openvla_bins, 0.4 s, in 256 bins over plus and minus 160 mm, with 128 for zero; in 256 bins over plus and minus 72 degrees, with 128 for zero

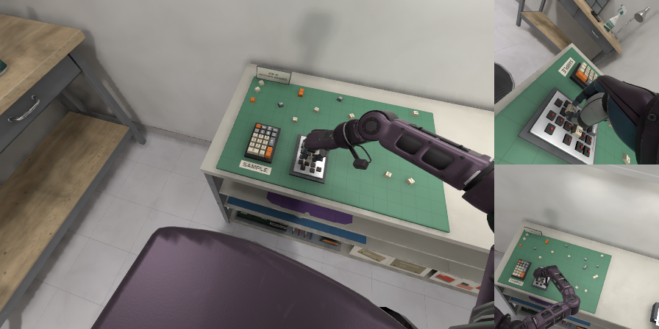R 185 -20 605, 1 46 89, -94 -29 16, 4, tips 12 27 104, 13 51 105, 6 37 56, -8 35 50, -18 34 45. Base. Camera 588, 0 -46 -89

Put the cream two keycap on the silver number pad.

127 129 128 128 128 127 0 128 128 128 128 128 128 128 128 128 128 128 128 128 128 128 128 128 128
